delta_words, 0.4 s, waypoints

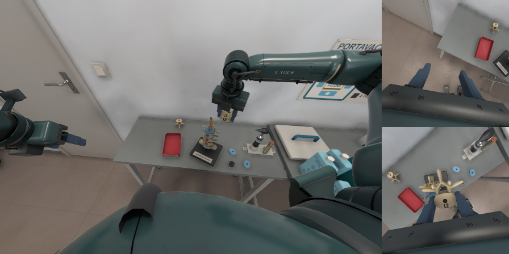R 141 335 386, 10 98 17, 88 -1 -48, 44. L -366 306 228, -6 90 43, 99 1 12, 66. Base. Camera 646, 0 72 70, 100 0 0

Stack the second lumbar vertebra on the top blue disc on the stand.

R left 52 down 4 away 29 cw 1 close 5 L right 0
